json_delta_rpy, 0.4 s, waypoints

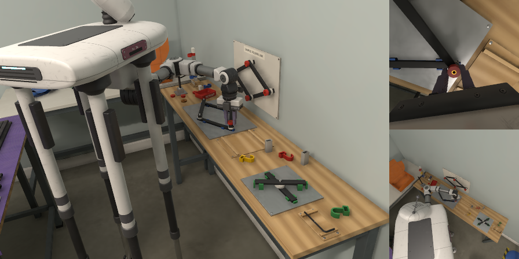R 460 -351 51, 0 -1 -100, -10 -99 1, 28. Base. Camera -803 -767 723, 80 38 -47, 39 -92 -9

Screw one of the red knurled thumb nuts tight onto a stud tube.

{"arm": {"position": {"x": 0.3, "y": -0.7, "z": 0.0}, "rotation": {"roll": -0.4, "pitch": -0.3, "yaw": -52.9}, "grip": 0.00}, "base": {"forward": -0.5, "left": -0.4, "turn_left": 0.0}}
